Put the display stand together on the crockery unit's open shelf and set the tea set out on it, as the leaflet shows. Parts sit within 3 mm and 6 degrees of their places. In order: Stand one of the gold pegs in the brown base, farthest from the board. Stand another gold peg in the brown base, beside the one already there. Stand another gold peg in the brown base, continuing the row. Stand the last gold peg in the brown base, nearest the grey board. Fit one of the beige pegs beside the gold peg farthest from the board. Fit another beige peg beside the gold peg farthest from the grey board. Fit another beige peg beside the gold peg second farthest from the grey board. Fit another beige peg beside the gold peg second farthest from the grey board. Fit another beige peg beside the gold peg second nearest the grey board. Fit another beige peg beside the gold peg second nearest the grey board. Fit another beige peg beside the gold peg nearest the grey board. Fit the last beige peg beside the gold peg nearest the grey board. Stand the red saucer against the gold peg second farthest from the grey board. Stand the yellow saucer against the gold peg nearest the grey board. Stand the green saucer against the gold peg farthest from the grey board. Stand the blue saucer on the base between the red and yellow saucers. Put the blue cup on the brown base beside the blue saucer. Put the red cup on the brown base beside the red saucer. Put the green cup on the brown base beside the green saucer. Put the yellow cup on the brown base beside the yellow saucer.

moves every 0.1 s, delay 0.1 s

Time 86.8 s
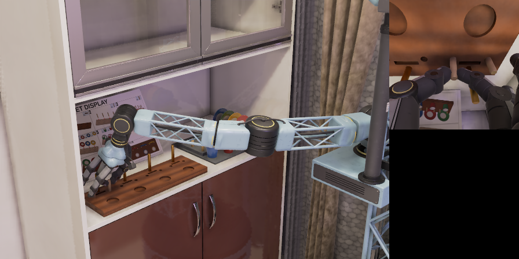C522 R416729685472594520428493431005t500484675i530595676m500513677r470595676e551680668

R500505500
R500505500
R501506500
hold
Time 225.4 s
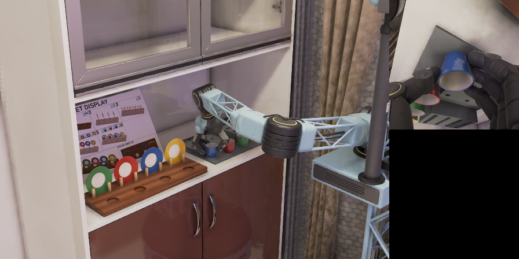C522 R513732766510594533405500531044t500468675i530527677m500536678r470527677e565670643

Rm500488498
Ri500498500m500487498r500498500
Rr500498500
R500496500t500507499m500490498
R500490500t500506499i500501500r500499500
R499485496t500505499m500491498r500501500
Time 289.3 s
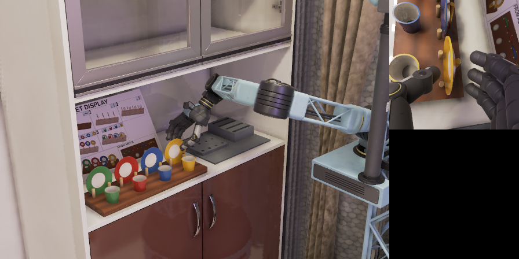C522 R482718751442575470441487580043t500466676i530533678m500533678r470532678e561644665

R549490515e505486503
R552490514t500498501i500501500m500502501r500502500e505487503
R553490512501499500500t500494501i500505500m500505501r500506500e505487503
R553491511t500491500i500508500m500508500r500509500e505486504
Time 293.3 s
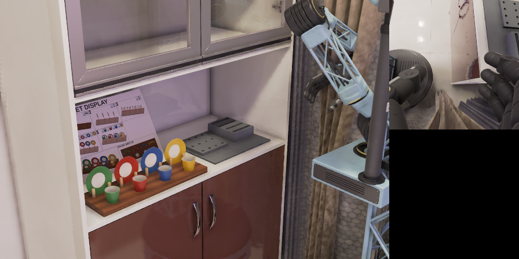C522 R628689784444577471438484577089t500443676i530555678m500555678r470555678e594589727

done
